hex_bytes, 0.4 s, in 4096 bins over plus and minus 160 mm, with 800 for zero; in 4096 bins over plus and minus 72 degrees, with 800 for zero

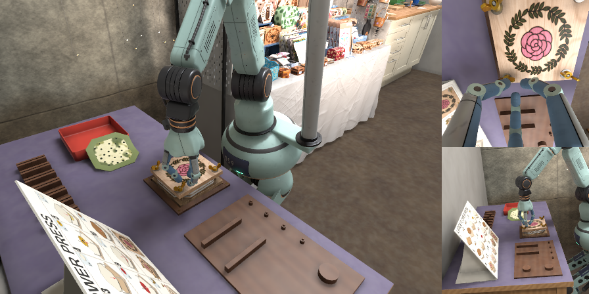R -82 472 581, 0 100 1, 99 0 10, 20, tips 0 -18 147, 16 9 147, -15 9 147. Base. Camera 560, 1 54 84, 100 -1 0

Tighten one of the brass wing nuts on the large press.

7B27898027FD8033E4DB9800800800800800800800800800800800800
